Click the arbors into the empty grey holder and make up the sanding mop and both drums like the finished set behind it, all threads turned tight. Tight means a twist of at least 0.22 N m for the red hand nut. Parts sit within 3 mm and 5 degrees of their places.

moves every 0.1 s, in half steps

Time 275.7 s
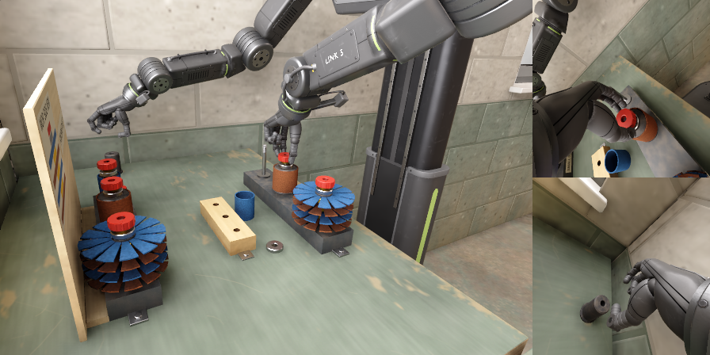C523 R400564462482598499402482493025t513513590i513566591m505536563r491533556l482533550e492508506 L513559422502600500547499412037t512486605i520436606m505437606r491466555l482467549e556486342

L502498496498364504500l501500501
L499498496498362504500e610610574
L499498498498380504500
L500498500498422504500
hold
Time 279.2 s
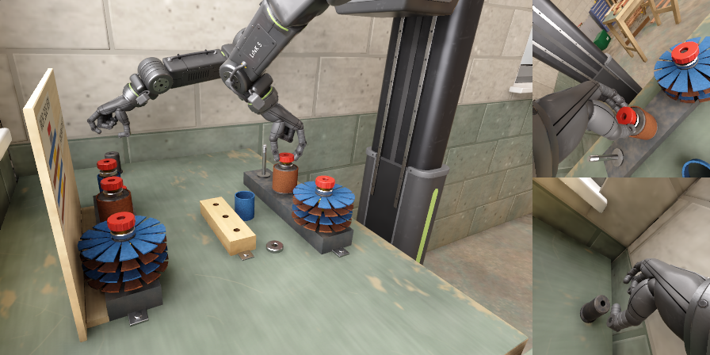C523 R400564462482598499402482493025t513513590i513566591m505536563r491533556l482533550e492508506 L513559422500600500404500472027t514481605i520442605m505442605r492466548l482466543e521474368

L504498502497638500500e446466601
L503498500497636500500t498481495r500499499l500499500e451458600
L503498500498636501500e457448597
L502498499497638500500
L502496499497612500500
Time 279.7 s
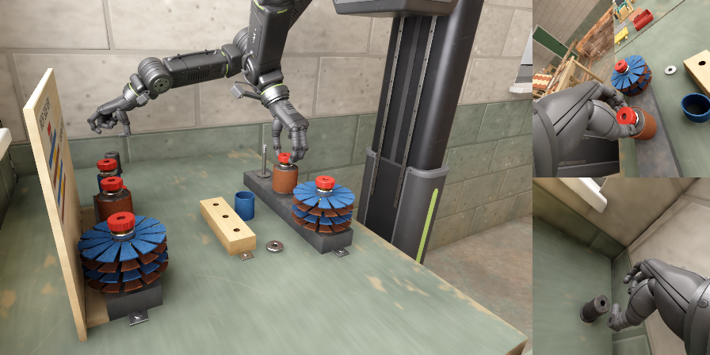C523 R400564462482598499402482493025t513513590i513566591m505536563r491533556l482533550e493508506 L513559422499600501428499569027t514481605i520442605m505442606r492465547l482465543e511465389

L503496500499568498500
hold
hold
hold
hold
